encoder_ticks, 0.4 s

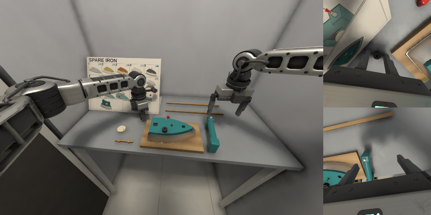R joints 115 39 -120 87 -70 78 39, 499 -226 113, 0 0 -100, 3 -100 0, 110. L joints 86 26 -94 70 89 -84 -16, 544 150 17, -1 0 -100, -86 -51 1, 40. Torso joints 326. Base. Camera 126 8 412, 79 7 -61, 9 -100 0
3361,2492,679,3042,1257,2939,2493,110,3030,2342,975,2840,3064,1095,1870,40,326,0,0,2048

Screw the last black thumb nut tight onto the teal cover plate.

3361,2491,679,3040,1257,2939,2492,110,3022,2341,974,2838,3058,1102,1870,40,326,0,0,2048
